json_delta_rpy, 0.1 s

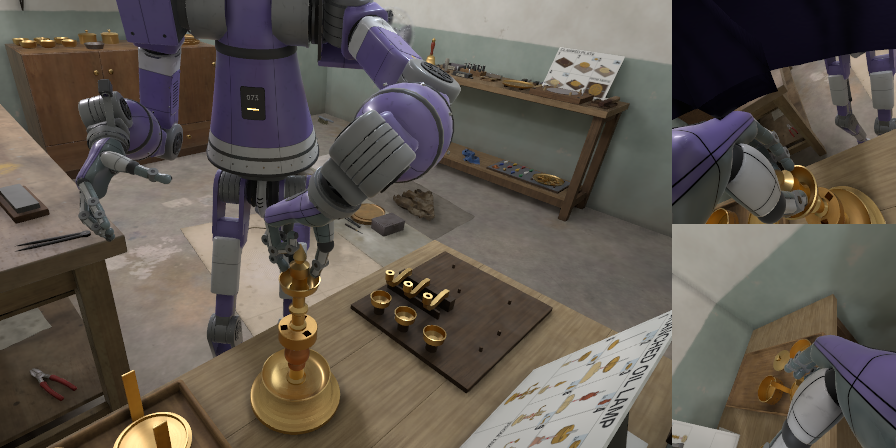R 395 -120 1044, 44 85 -30, 77 -52 -36, 96, tips 15 -12 123, 21 106 124, 4 106 125, -13 107 122. L 495 147 1013, 0 0 -100, 57 82 0, 26, tips 22 -26 124, 24 -66 125, 4 -67 124, -10 -41 58. Base. Camera 1003 184 1365, -87 1 -49, -2 100 7

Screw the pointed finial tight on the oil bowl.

{"left": {"grip": 0.38, "ring": {"ring_x": 0.0, "ring_y": 0.2, "ring_z": 1.3}}}
